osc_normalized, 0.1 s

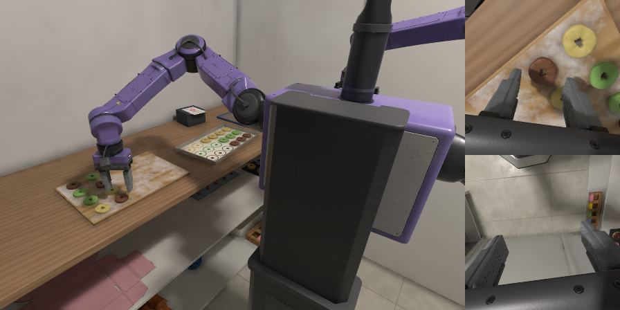R 355 56 267, 0 0 -100, 0 100 0, 94. L -168 579 57, 0 1 -100, -59 80 0, 53. Base. Camera -547 -98 534, 74 50 -46, 57 -82 2

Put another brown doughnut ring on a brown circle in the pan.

[0.000, 0.000, 0.000, 0.000, 0.000, 0.000, -1.00, 0.000, 0.001, -0.035, 0.000, 0.000, 0.000, -0.14, 0.000, 0.000, 0.000]
